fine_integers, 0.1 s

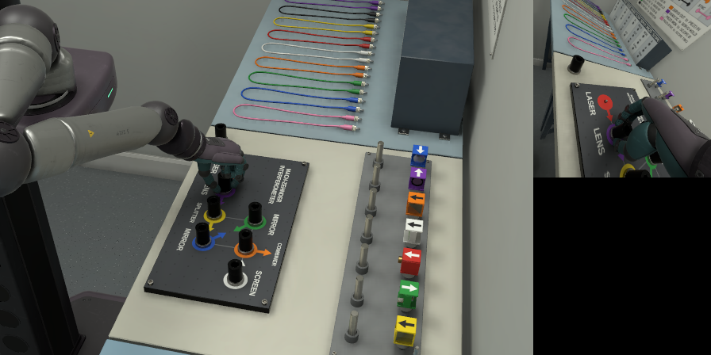R 375 76 32, 9 2 -100, 70 71 8, 19, tips 14 29 124, 24 63 125, 7 63 126, -10 42 58, -21 41 53. Base. Camera 679 -926 915, -16 75 -64, 98 22 0
37528,7561,3218,11686,28342,867,1904,1363,2906,12396,2419,6310,12533,666,6309,12573,-983,4227,5805,-2146,4138,5268,0,0,0

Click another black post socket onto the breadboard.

37529,7661,3484,11670,28359,915,404,1575,3976,12208,2314,5913,12424,643,5803,12382,-983,4178,5924,-2156,4038,5326,-16,15,-1
